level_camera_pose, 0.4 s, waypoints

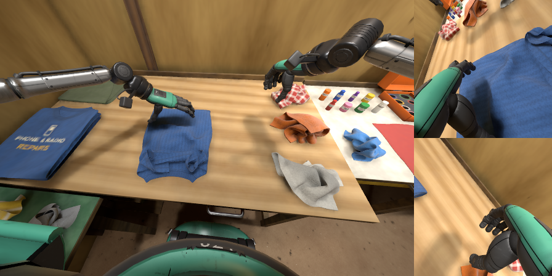R 222 288 407, -2 99 10, -29 -10 95, 52, tips 15 13 124, 21 80 125, 4 80 125, -13 81 121, -28 82 109. L -143 398 385, 1 100 0, -98 1 -18, 96, tips 15 36 107, 21 -130 107, 4 -130 108, -13 -131 105, -31 -125 83. Base. Head 6 46. Camera 1281, -1 80 60, 100 1 0
R556572352498599510471490595052t500500500i500500500m500500500r500500500l500500500 L464599346501600500402501482096t500500500i500500500m500500500r500500500l500500500 B500500500 E500500

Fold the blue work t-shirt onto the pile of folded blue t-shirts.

R556572352498600510471490595051l500499500 L456595354501600500421501439096r500500499
